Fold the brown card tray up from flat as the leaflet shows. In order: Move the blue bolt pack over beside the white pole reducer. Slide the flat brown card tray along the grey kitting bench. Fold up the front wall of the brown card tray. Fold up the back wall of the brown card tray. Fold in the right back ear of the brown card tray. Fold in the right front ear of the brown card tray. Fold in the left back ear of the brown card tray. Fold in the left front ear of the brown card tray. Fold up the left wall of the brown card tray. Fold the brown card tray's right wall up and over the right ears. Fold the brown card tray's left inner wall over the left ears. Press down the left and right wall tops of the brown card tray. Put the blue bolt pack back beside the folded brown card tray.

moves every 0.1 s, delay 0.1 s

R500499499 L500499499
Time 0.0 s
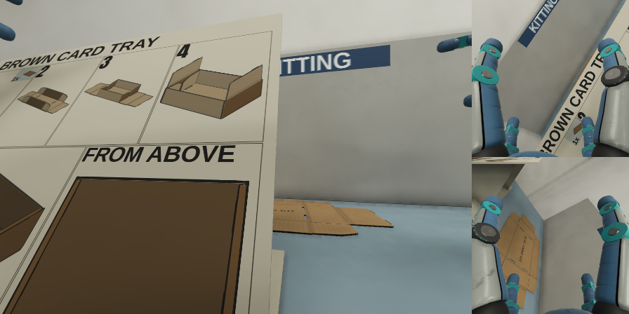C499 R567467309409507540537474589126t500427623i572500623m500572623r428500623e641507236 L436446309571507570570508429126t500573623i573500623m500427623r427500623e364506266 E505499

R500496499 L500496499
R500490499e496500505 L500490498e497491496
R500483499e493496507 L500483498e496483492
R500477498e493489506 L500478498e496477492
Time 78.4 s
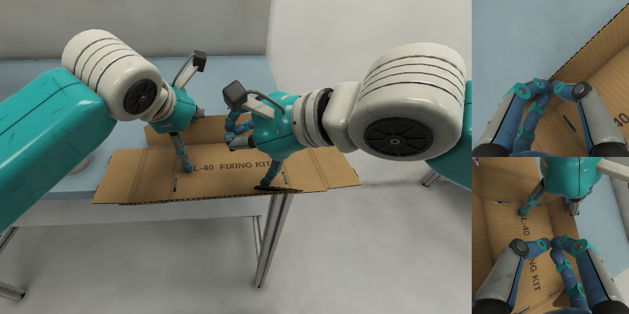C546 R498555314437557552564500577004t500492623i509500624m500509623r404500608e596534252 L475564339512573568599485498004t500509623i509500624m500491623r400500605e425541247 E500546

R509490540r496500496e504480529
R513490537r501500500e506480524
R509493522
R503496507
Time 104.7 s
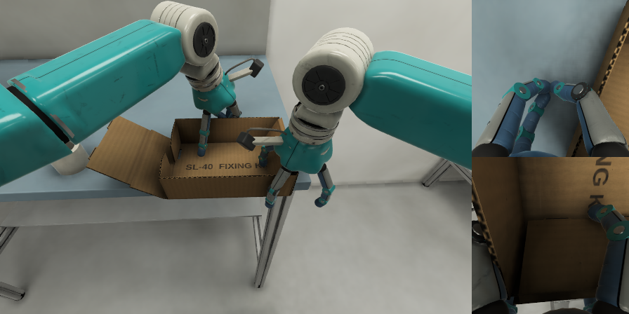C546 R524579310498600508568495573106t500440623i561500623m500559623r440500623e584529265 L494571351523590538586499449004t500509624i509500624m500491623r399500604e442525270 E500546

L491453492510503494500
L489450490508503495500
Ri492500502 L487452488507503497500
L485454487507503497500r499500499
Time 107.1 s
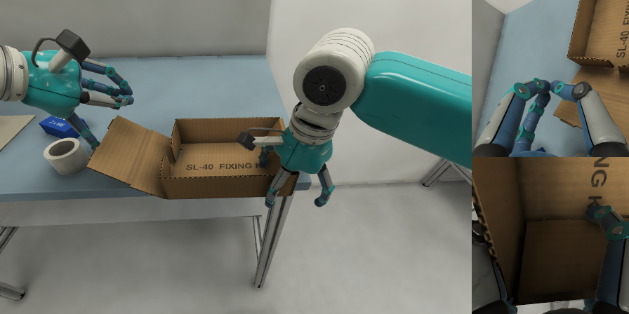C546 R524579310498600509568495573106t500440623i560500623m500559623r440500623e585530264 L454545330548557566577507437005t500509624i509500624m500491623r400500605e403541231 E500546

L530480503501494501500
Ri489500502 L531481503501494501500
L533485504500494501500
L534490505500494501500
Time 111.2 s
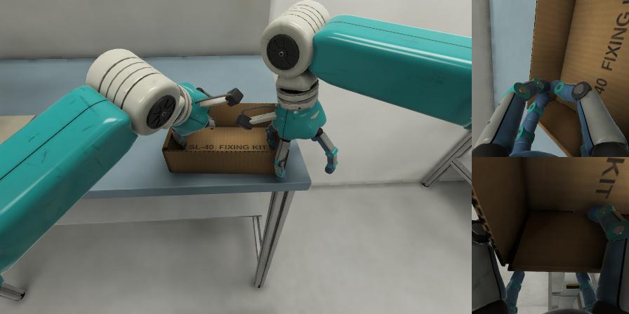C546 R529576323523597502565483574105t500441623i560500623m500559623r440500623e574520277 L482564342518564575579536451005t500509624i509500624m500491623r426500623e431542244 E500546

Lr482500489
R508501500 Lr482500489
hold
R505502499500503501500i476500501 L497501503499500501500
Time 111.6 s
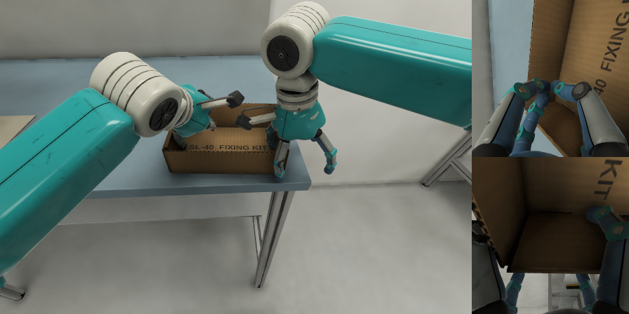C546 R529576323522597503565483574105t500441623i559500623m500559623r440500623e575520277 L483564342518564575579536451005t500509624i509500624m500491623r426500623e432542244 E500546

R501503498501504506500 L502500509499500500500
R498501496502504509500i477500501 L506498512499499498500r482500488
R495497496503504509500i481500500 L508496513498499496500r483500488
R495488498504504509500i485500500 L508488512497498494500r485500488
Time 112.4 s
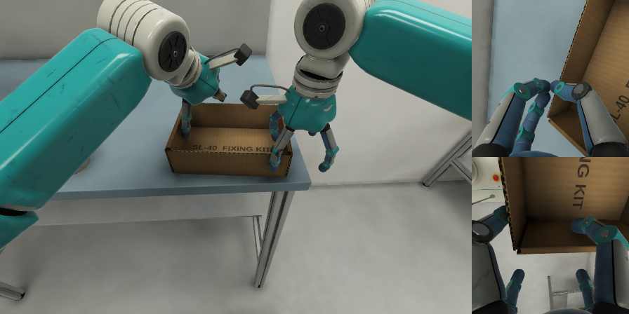C546 R526567322500599511570493571106t500440623i541500625m500559623r440500623e582524272 L487553350521569569584523451005t500509624i509500624m500491623r401500606e437537254 E500546

R497466502508495503500i516500499 L495469493495511506500r501500500
R497473504510495505500t500500499i511500498 L491482490495513503500
R497483508511494508500i506500499 L486495487494513498500
R496490511510493511500 L483503487493512496500
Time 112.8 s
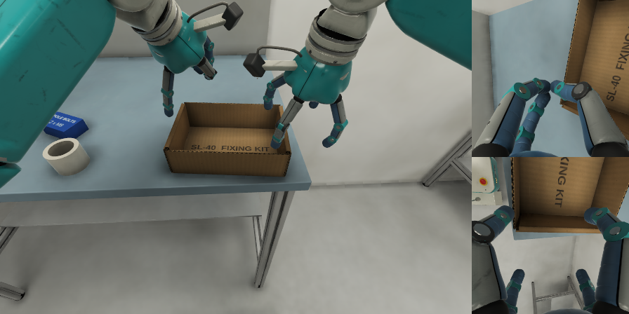C546 R524555324491597523564487576105t500441623i558500623m500559623r440500623e587521273 L484543346529575559574522436005t500509624i509500624m500491623r404500608e433534260 E500546

R496492512509493513500 L482505487492512495500
R497492511507493514500 L482505487492512496500r497500498
R497492511505493514500 L482505486492512497500
R497492511502492515500 L482505486491512498500
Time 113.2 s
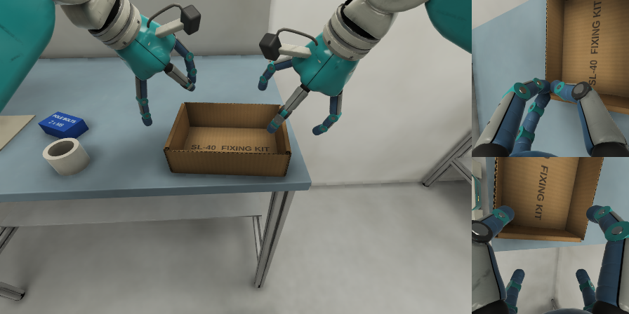C546 R522552330470590532558490581106t500440623i560500623m500559623r440500623e593522270 L476546340543579544562510422005t500509624i509500624m500491623r402500607e424535259 E500546

R498492510500492515500 L482506486491512498500
R499494507500495511500 L487503490494508499500
R499496503500498505500
L499498498499501500500
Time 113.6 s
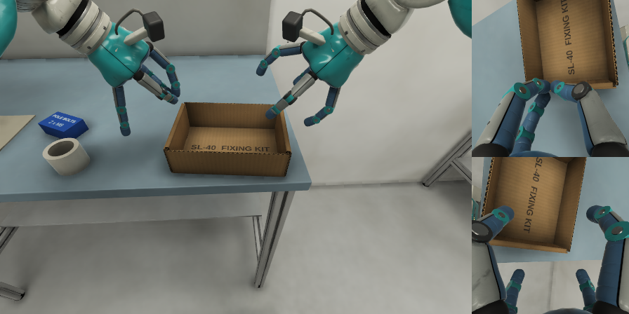C546 R521550334451582529551500586106t500440623i560500623m500559623r440500623e596523267 L470548335550582529550500413005t500509624i509500624m500491623r401500606e418534258 E500546

hold
hold
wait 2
R500499498 L500497499
hold
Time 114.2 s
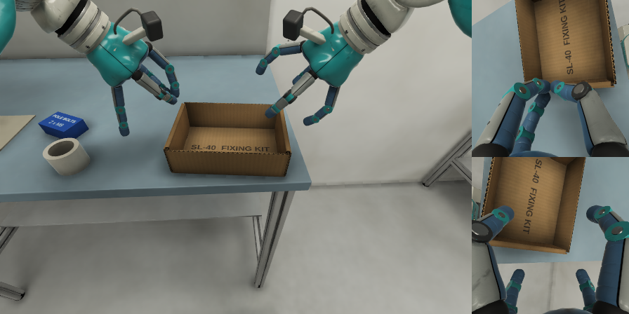C546 R521549334451582529551500586106t500440623i560500623m500559623r440500623e596523267 L470548335550582528549499413005t500509624i509500624m500491623r401500606e418534259 E500546

R500498498
hold
hold
Lr503500503
Lr513500510
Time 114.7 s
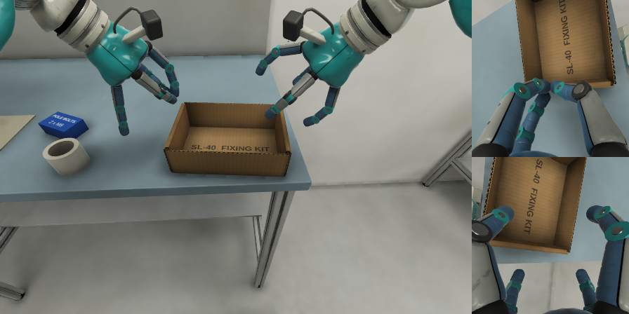C546 R521549333451582529551500586106t500440623i560500623m500559623r440500623e596523267 L470548335550582528549499413005t500509624i509500624m500491623r402500606e418534259 E500546

Lr517500513
Lr517500512
Lr519500510
Lr520500509
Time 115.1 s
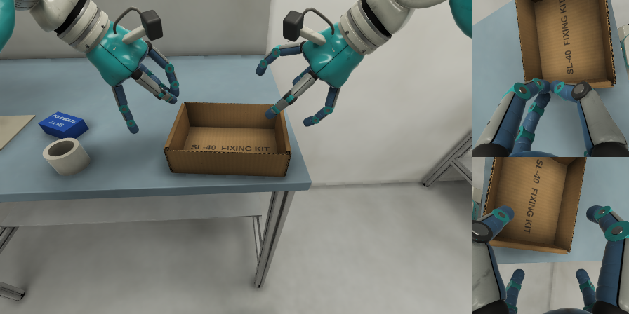C546 R521549333451582529551500586106t500440623i560500623m500559623r440500623e596523267 L470548335550582528549499413005t500509624i509500624m500491623r418500619e418534259 E500546

Lr520500508
Lr521500506
Lr521500504
Lr521500503
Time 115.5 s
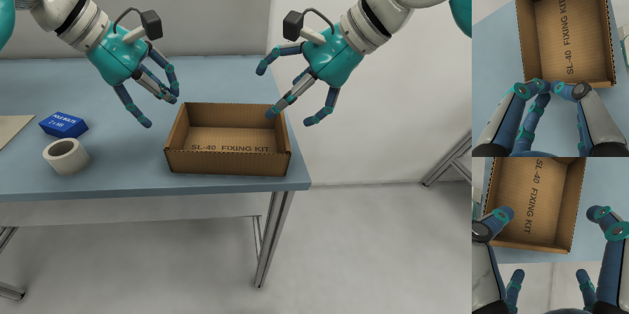C546 R521549333451582529551500586106t500440623i560500623m500559623r440500623e596523267 L470548335550582528549499413005t500509624i509500624m500491623r440500628e418534259 E500546

Lr521500501
Lr521500499
Rt500510500i492500500m500490500r509500500 Lr521500498
Rt500530501i480500501m500480501r520500501 Lr521500496
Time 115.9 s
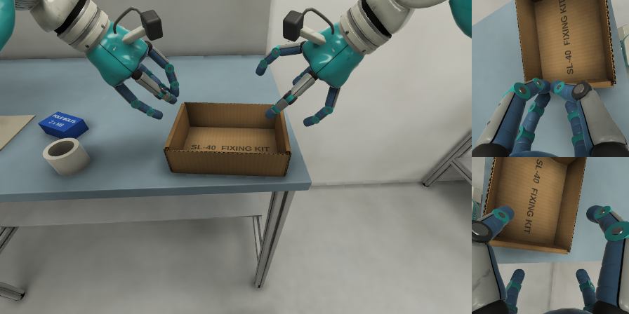C546 R521549333451582529551500586105t500441623i559500623m500559623r440500623e596523267 L470548335550582528549499413005t500509624i509500624m500491623r468500630e418534259 E500546

Rt500519504i486500503m500489503r513500503 Lr518500495
Rt500515504i492500504m500492504r508500504 Lr513500495
Rt500516502i492500503m500492503r508500503 Lr508500496
Rt500521499i488500502m500489502r511500502
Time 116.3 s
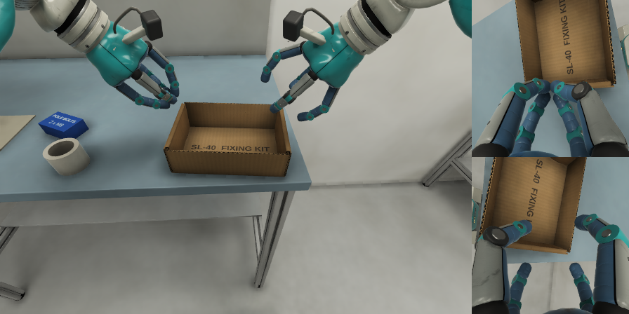C546 R521549333451582529551500586069t500463627i545500626m500546626r454500626e596523267 L470548335550582528549499413005t500509624i509500624m500491623r487500626e418534259 E500546

Rt500523496i486500501m500487501r514500501
Ri485500499m500486500r514500500
Ri485500499m500485499r515500499
Ri485500498m500485498r515500498
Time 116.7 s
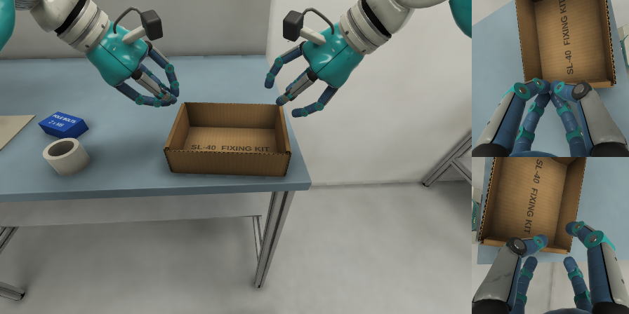C546 R521549333451582529551500586026t500490624i529500628m500530628r470500628e596523267 L470548335550582528549499413005t500509623i509500624m500491623r491500624e418534259 E500546

Ri485500497m500485497r515500497
Ri486500496m500485496r515500496
Rr510500497
R500500499 L500500499
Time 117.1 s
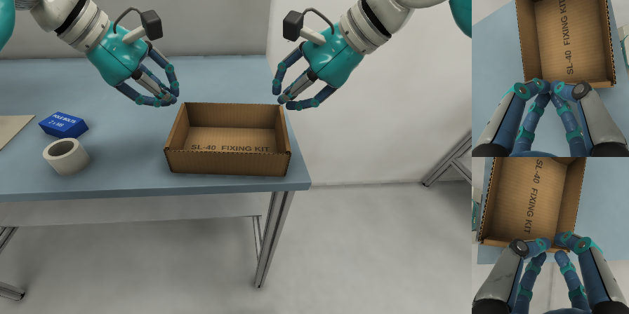C546 R521549333451582529551500586010t500491623i514500625m500515625r486500625e596523267 L470548335550582528549499413005t500509623i509500624m500491623r491500624e418534259 E500546

R500508498500501500500 L501508499500501500500
R501517496 L502517500500502500500
R501522495500502500500 L503521500500502500500
R501521496 L503520499501502500500
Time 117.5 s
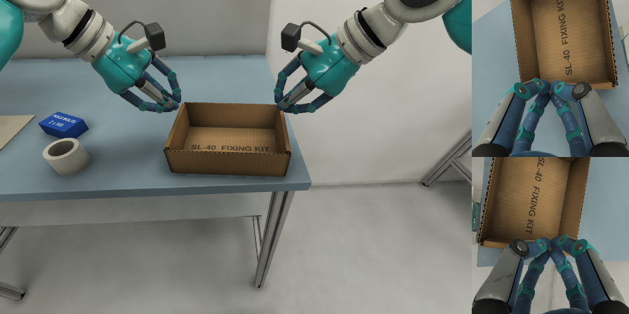C546 R521555332451582529552500586004t500491623i509500624m500509623r491500624e596526264 L471554335551582527548499412005t500509623i509500624m500491623r491500624e418535257 E500546

R501515497500502500500 L501515499
R501509499 L500510499
R500508499 L500507499
R500509499 L500509499
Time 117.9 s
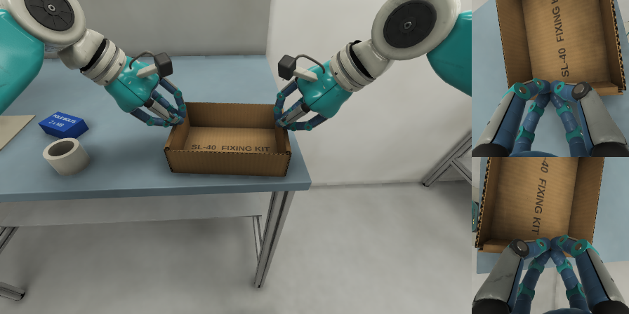C546 R521561332452582531554500584004t500491623i509500624m500509623r492500623e595527262 L471560335551582527547500412005t500509623i509500624m500491623r492500623e418536256 E500546

R500511500r497500502 L500511500499500500500m500501500r496500502
R500514500r494500504 L500514500m500502500r494500504
R500515500m500498500r492500505 L500515500m500503500r491500505
Rr490500506 Lr489500506
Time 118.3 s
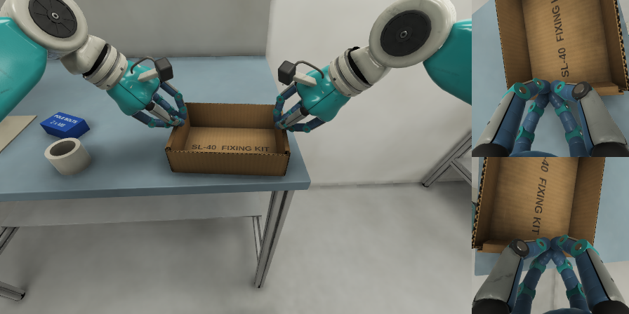C546 R521562333451581532554499584004t500491624i509500624m500509623r495500621e595528262 L471561336552581528547501412005t500509624i509500624m500491623r495500621e418536256 E500546

Rm500497501r487500506 Lr486500507
Rr483500507 Lm500503501r483500507
Rr481500507 Lr481500507
hold
hold
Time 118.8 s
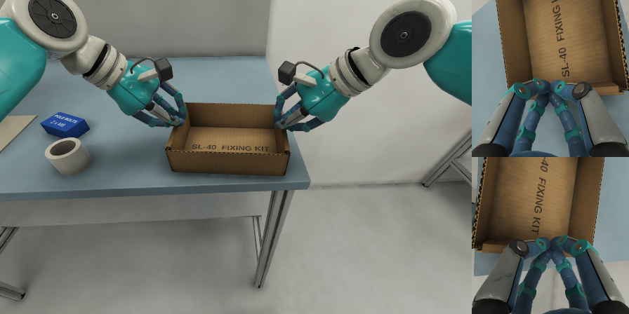C546 R521562333451581533554499584004t500491624i509500624m500508624r495500622e595528262 L471561337552581529547501412004t500509624i509500624m500492624r495500622e418536256 E500546

R501500500e503496503 L500500499
R502485499 L500485499
R502471500m500500499r497500501 L500472500m500500498r498500500
R502466498r506500497 L499466499r507500496
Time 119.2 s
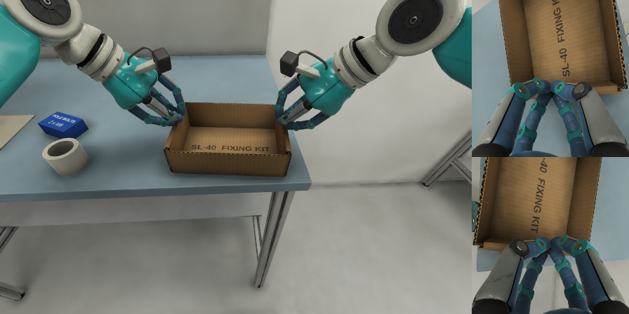C546 R522558331452582531554500584003t500491624i509500624m500508624r482500627e596526262 L471557335551582526547499412003t500509624i509500624m500493625r482500627e418535256 E500546

R501476497 L499477498m500499499r509500496
hold
L500498500
hold
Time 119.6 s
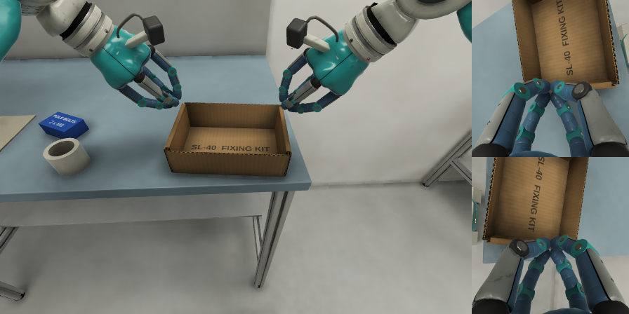C546 R522551331452582531554500584004t500491624i509500623m500509624r491500624e598524265 L471550335551582526547499412005t500509624i509500624m500491623r491500623e418534259 E500546

R501496498501500500500t500497500i503500500m500504500r497500500 L498495499501501501500t500503500i504500500m500496500r497500500
R507485493502505502500t500488500i512500500m500512500r489500500 L489485498505503506500t500512500i512500500m500488500r488500500
R513474488503511505500t500480500i520500500m500520500r481500500 L479476497509506510500t500520500i520500500m500480500r480500500
R516473483504514505500t500475500i525500500m500525500r475500500 L473481496510508513500t500525500i525500500m500475500r475500500
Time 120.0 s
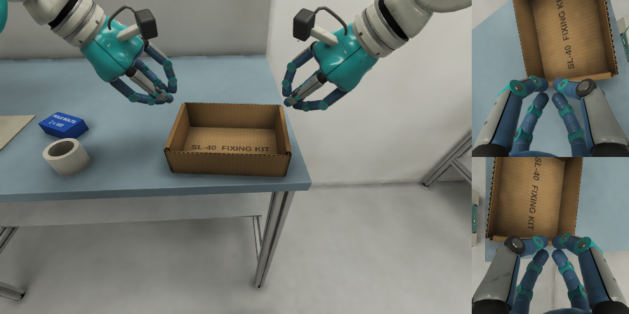C546 R524547330452580535558500581018t500484624i515500623m500515623r485500623e599524263 L467546335547583529543507410018t500516624i515500623m500485623r485500623e416533259 E500546

R516477480505514505500t500474500i528500500m500528500r472500500 L471491496509508514500t500526500i528500500m500472500r472500500
R516480477505514505500t500474499i528500499m500528499r471500499 L469497495507509514500t500526500i528500500m500471500r471500500
R515482474505513505500t500474499i528500499m500528499r471500499 L468499494506510514500t500526499i528500499m500471499r471500499
R515483470505513504500t500473499i528500499m500528499r472500499 L466500492505510514500i520500499m500480499r480500499
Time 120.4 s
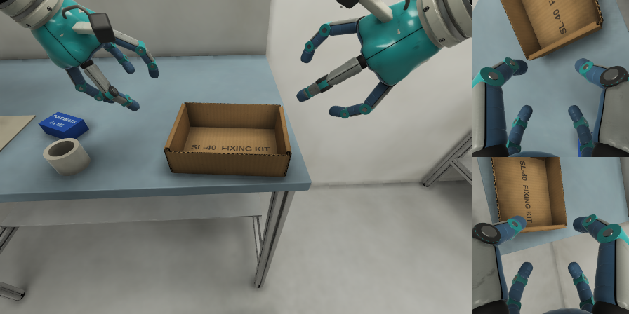C546 R531537321454573550574500567082t500451624i547500624m500547624r453500624e605528253 L454542333533588535528526408084t500549624i547500624m500452624r452500624e405530259 E500546

R515486468505513504500t500480499i521500499m500522499r479500499 L466500491503509514500
R512491473505511503500 L472500493502508511500
R509495480503508501500t500497500i505500500 L479500495501506508500
R505496483503505501500m500501500 L482500495500505507500
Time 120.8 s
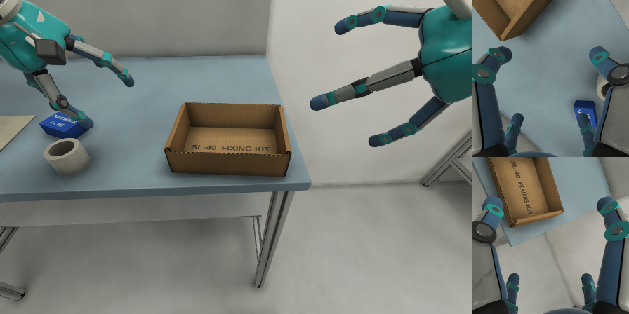C546 R538532309461567563585500553126t500427623i572500623m500573623r428500623e608534240 L440543331521591536510534407112t500563623i562500623m500438623r438500623e395527257 E500546

R503496485503504502500e465526464 L482500495500505507500
R505498488501504501500e446532460 L487500496500504505500
Re467516478 L493499497
hold
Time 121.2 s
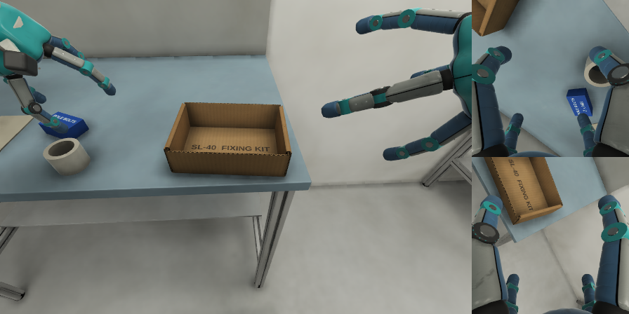C546 R540531304464565567588500547126t500427623i573500623m500573623r427500623e596542226 L434544329515593535501535406112t500563623i563500623m500437623r437500623e390524255 E500546

hold
hold
hold
hold
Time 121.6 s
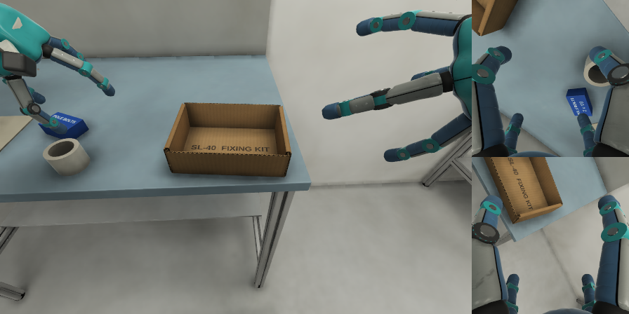C546 R540532304464565567588500547126t500427623i573500623m500573623r427500623e593543225 L433544329515593534501535406112t500563623i563500623m500437623r437500623e389524255 E500546

R500499499e492503497
Re491504497
R499498499
hold
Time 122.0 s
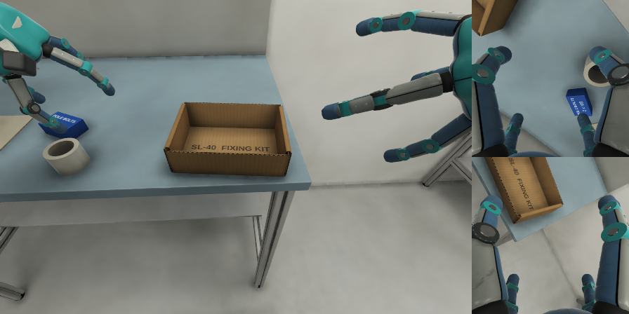C546 R540531304464565567588500547126t500427623i573500623m500573623r427500623e591544224 L434544329515593534501535406112t500563623i563500623m500437623r437500623e389524255 E500546

hold
B501500500
B510500500
B524500500
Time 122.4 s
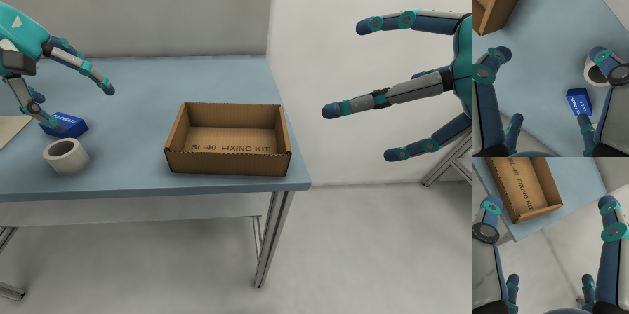C546 R540531304464565567588500547126t500427623i573500623m500573623r427500623e591544224 L434543329515593535501535406112t500563623i563500623m500437623r437500623e389524255 E500546

B537500500
B545500500
B546500501
B538500501
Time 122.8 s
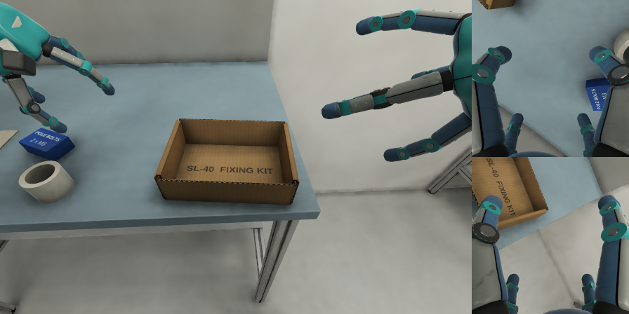C546 R540531304464565567588500547126t500427623i573500623m500573623r427500623e591544223 L434544329515593534501534406112t500563623i563500623m500437623r437500623e389524254 E500546

B525500501
hold
hold
hold
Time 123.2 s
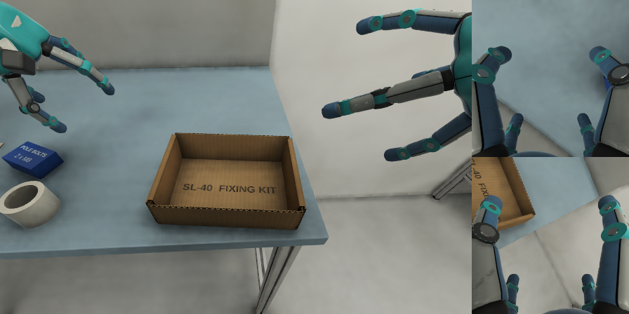C546 R540531304464565567588500547126t500427623i573500623m500573623r427500623e591544224 L434544329515593534501534406112t500563623i563500623m500437623r437500623e389524255 E500546

hold
hold
hold
hold
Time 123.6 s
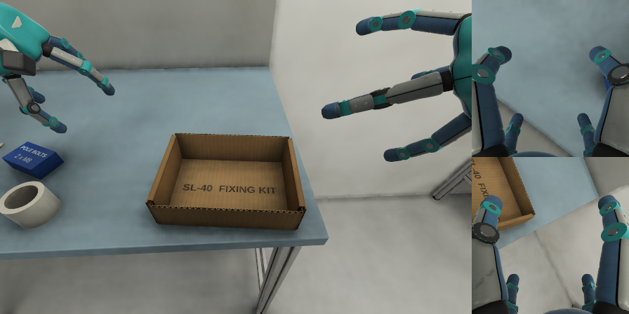C546 R540531304464565567588500547126t500427623i573500623m500573623r427500623e591544224 L434544329515593534501535406112t500563623i563500623m500437623r437500623e389524255 E500546

L485503494500504505500 B500500500
R500499500 L469508491499508509500
L464510489498510510500
L464509488497510509500
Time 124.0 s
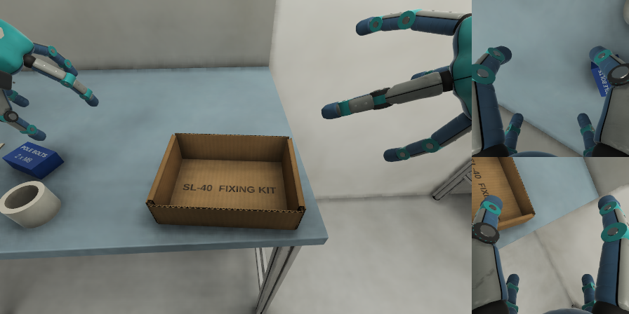C546 R540531304464565567588500547126t500427623i573500623m500573623r427500623e591544224 L425546326510594532491533406112t500563623i563500623m500437623r437500623e385523252 E500546

L465509488496510509500
L465509489496510508500
L464510489495510507500
L466509489495509506500
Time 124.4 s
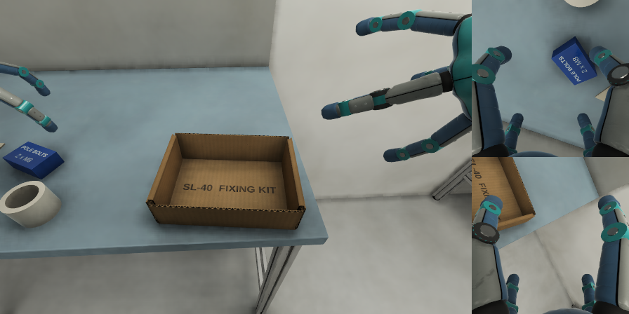C546 R540531304464565567588500547126t500427623i573500623m500573623r427500623e591544224 L409551321502597526472526407112t500563623i563500623m500437623r437500623e376518246 E500546

L479504493497506504500
hold
hold
hold
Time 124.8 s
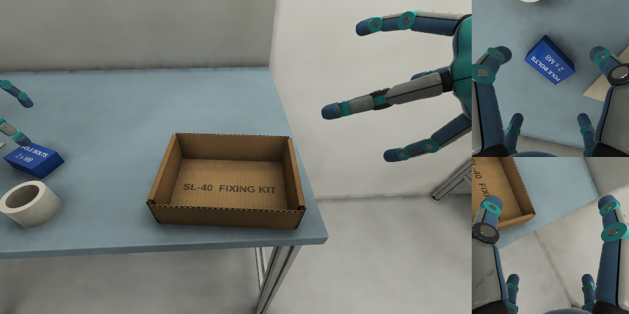C546 R540531304464565567588500547126t500427623i573500623m500573623r427500623e591544224 L401554319499597522464521409112t500563623i563500623m500437623r437500623e371515243 E500546

L500517505498500500500
L500534509495500500500
L500535508495500500500
L500527504497500500500
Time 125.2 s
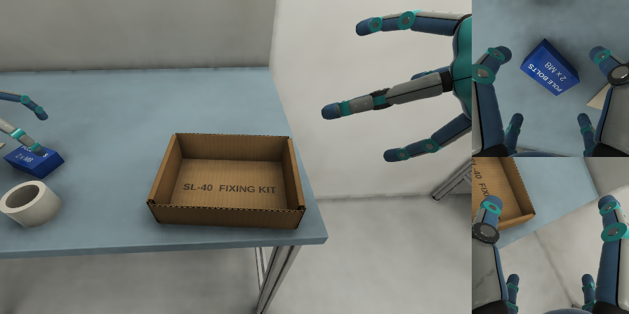C546 R540531304464565567588500547126t500427623i573500623m500573623r427500623e591544224 L401565322499599517464515408112t500563623i563500623m500437623r437500623e375518245 E500546

L500523501498500500500
L500521499498500500500
L500512499
L500503500
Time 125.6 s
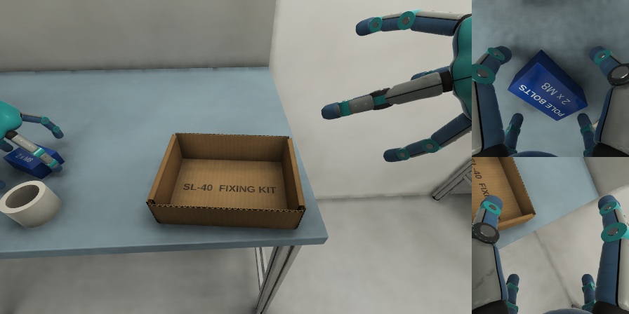C546 R540531304464565567588500547126t500427623i573500623m500573623r427500623e591544224 L401574322499599514464513407112t500563623i563500623m500437623r437500623e378520246 E500546

hold
hold
Lt500495500i496500500m500505500r505500500
Lt500494500i495500500m500506500r506500500
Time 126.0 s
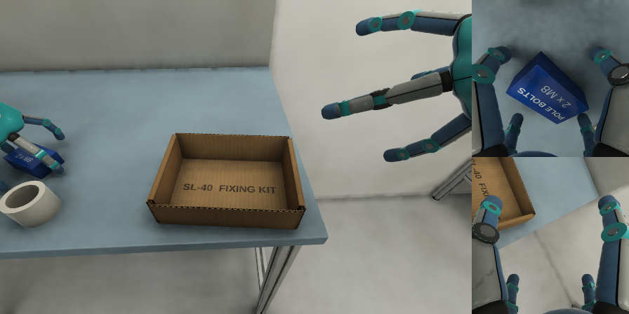C546 R540531304464565567588500547126t500427623i573500623m500573623r427500623e591544224 L401575322499599514464513408112t500563623i563500623m500437623r437500623e378520246 E500546

Li495500500m500506500r506500500
Li495500500m500506500r506500500
Lt500499500i495500500m500506500r506500500
Lt500498500i495500500m500506500r506500500
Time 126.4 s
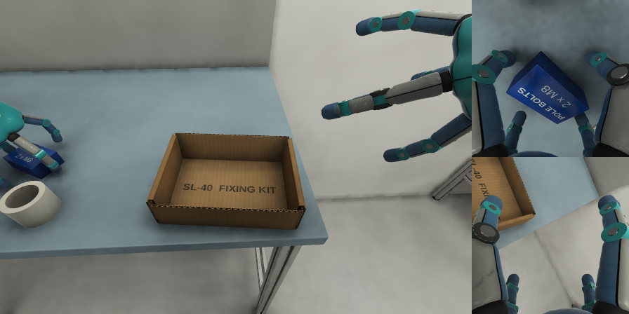C546 R540531304464565567588500547126t500427623i573500623m500573623r427500623e591544224 L401574322499599514464513407099t500557623i556500623m500445623r445500623e378520246 E500546

Lt500497500i495500500m500506500r506500500
Lt500496500i495500500m500506500r506500500
Lt500496500i495500500m500506500r506500500
Lt500496500i495500500m500505500r505500500
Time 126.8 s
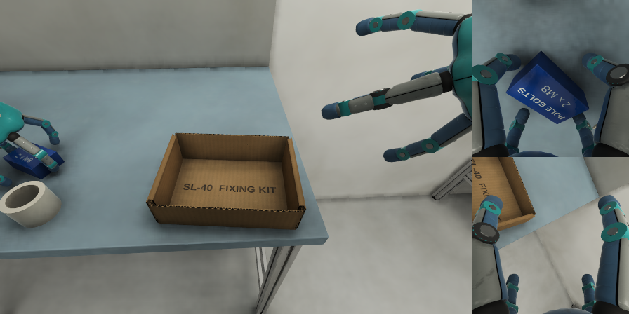C546 R540531304464565567588500547126t500427623i573500623m500573623r427500623e591544224 L401574322499599514464513407088t500553623i551500623m500452623r452500623e378520246 E500546

Lt500496500i495500500m500505500r505500500
Lt500496500i495500500m500505500r505500500
Lt500496500i499500500m500505500r501500500
Lt500496500m500505500
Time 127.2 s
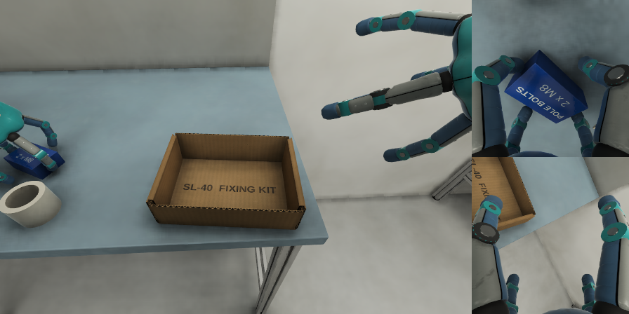C546 R540531304464565567588500547126t500427623i573500623m500573623r427500623e591544224 L401574322499599514464513407077t500548623i547500623m500458623r455500623e378520246 E500546

Lt500495500m500505500
Lt500495500m500505500
Lt500495500m500505500
Lt500495500m500505500
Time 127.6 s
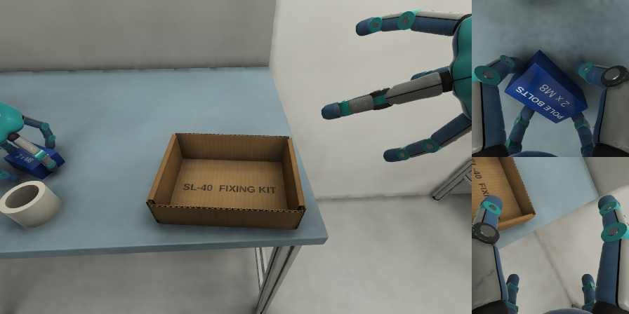C546 R540531304464565567588500547126t500427623i573500623m500573623r427500623e591544224 L401574322499599514464513407066t500543623i547500623m500463623r455500623e378520246 E500546

Lt500495500m500505500
Lt500495500m500505500
Lt500495500m500505500
Lt500495500m500499500
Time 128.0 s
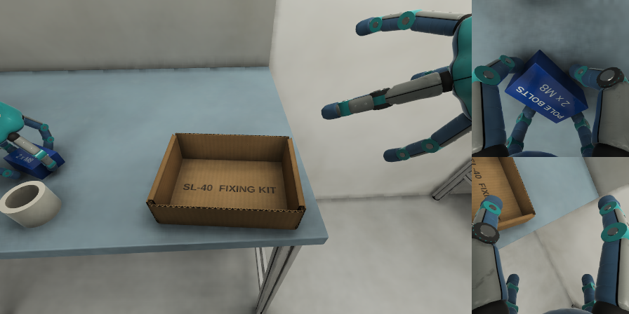C546 R540531304464565567588500547126t500427623i573500623m500573623r427500623e591544224 L401574322499599514464513407055t500537623i547500623m500468623r455500623e378520246 E500546

Lt500495500m500499500
Lt500495500
Lt500495500
Lt500495500
